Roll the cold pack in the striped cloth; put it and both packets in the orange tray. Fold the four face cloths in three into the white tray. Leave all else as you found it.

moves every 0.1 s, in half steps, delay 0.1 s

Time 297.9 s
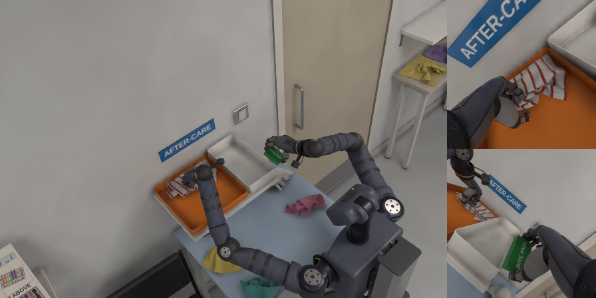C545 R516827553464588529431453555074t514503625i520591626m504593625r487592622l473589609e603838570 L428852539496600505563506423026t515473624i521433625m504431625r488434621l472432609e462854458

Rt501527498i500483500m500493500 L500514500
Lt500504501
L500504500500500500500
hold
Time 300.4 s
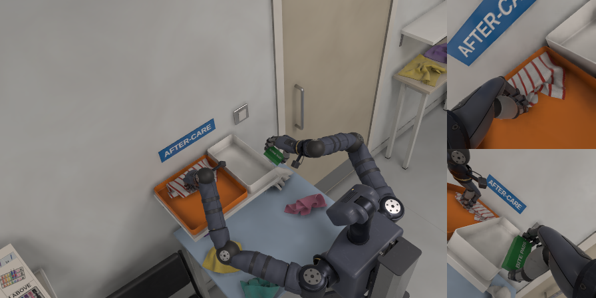C545 R516827553464588529431453555074t516503625i521591626m504592626r488592622l473589609e603838570 L428853539494600507563509423000t515461626i522448626m504447627r488453621l473451609e461857456

hold
hold
L500506496
L501506492
L505504486
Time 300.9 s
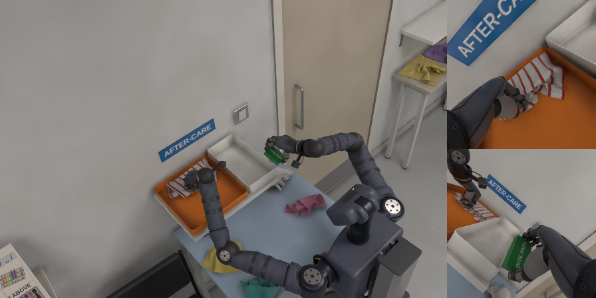C545 R516827553464588529431453555074t516503625i521591626m504592626r488592622l473589609e603838570 L429854539495600507563509423000t514454624i522449626m504448626r488453622l473451609e461857456

L511504481
L515504477
L516504475
L516504475
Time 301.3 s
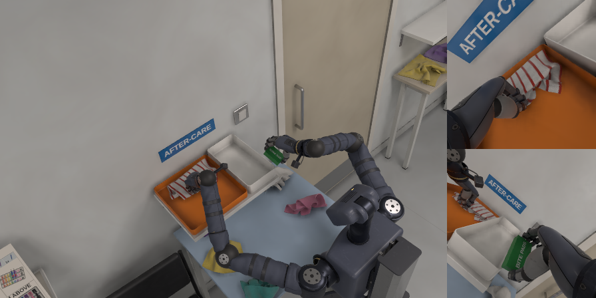C545 R516827553464588529431453555074t516503625i521591626m504592626r488592622l473589609e603838570 L431854536494600507563509423000t514454624i522448626m504448626r488453622l473451609e459859453

Rt500527498m500494500 L515502477
L516502475
L516502475
L516502475
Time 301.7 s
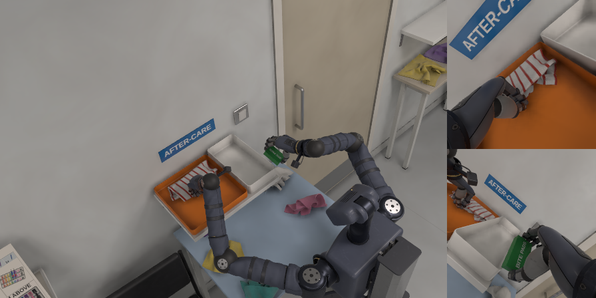C545 R516827553464588529431453556074t516503625i521591626m504592626r488592622l473589609e603838570 L434854531494600507563509423000t514454623i522448626m504447626r488453622l473451609e458861449

L514502475
L511502483
L509502489
hold
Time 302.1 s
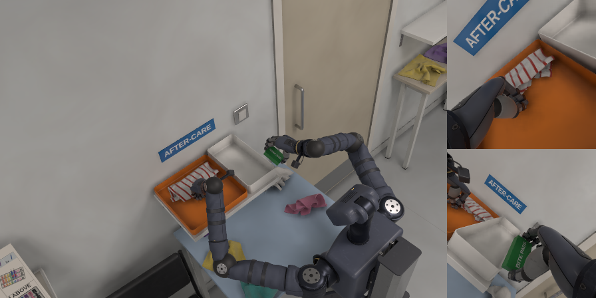C545 R516827553464588529431453555074t516503625i521591626m504593626r488592622l473589609e603838570 L437854527494600507563509423000t514454623i522448626m504448626r488453622l473451609e457863446

Lt502494498i498506498m500504499r500498500l500499500
Lr500496500l500496500
Lt502495498
Rt499527498 Lt502496499i500506498m500503499
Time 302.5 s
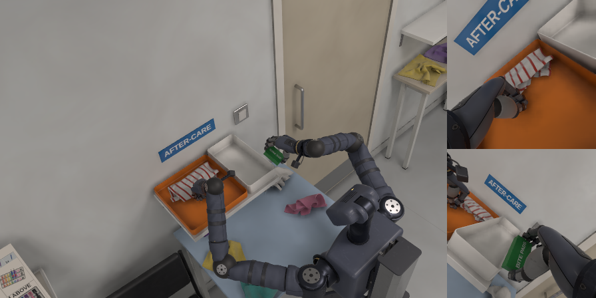C545 R516827553464588529431453555074t516503625i521591626m504593626r488592622l473589609e603838570 L438854526495600507563509423000t514454624i521447626m504448626r488451621l473450609e457863445

Li500506498
hold
L500500498t502496498i499505498l500499500e498492494
L500496498t502501499i499501499m500500499r500497500l500497500e498490494
